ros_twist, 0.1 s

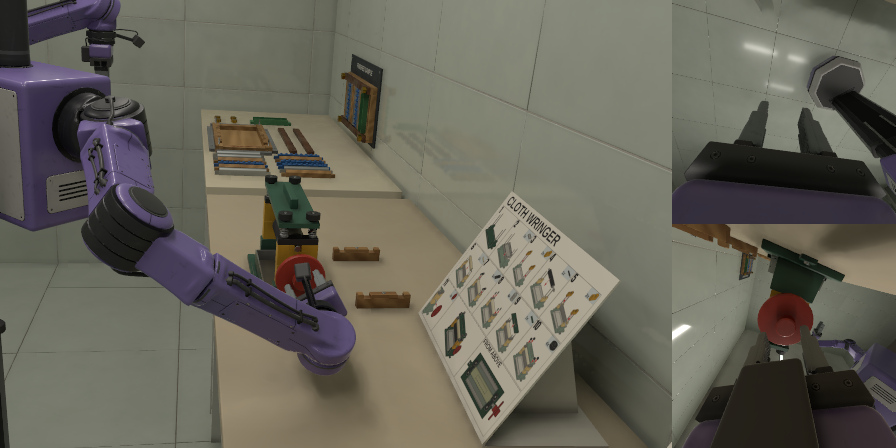R 261 -503 102, 71 70 -1, -61 61 -50, 45. L 479 300 302, 0 0 -100, -68 -74 0, 43. Base. Camera -672 -1145 605, 80 51 -32, 56 -83 8

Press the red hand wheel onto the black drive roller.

right_twist: {linear: {x: -0.035, y: -0.032, z: 0.095}, angular: {x: 0.00, y: 0.00, z: 0.00}}
right_gripper: {position: 0.045}
left_twist: {linear: {x: 0.000, y: 0.000, z: 0.000}, angular: {x: 0.00, y: 0.00, z: 0.00}}
left_gripper: {position: 0.043}
cmd_vel: {linear: {x: 0.000, y: 0.000}, angular: {z: 0.00}}
